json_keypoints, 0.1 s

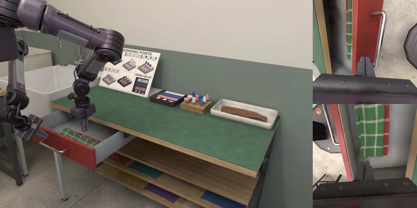R 364 -127 828, 0 1 -100, 100 4 0, 3. L 255 39 785, 67 3 -74, -74 -3 -67, 2. Base. Camera -328 -1004 1404, 76 52 -38, 57 -82 2
{"right": {"points": [364.0, -127.7, 948.2, 352.3, -127.4, 828.2, 375.6, -126.6, 828.2]}, "left": {"points": [175.0, 35.7, 874.1, 246.8, 38.4, 777.4, 263.3, 39.0, 792.2]}, "base": [0.0, 0.0, 0.000]}

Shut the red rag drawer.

{"right": {"points": [364.0, -127.3, 948.2, 350.6, -127.2, 828.2, 377.2, -126.2, 828.2]}, "left": {"points": [176.1, 31.8, 857.8, 250.7, 34.4, 762.9, 269.3, 35.2, 781.1]}, "base": [0.0, -0.2, 0.000]}
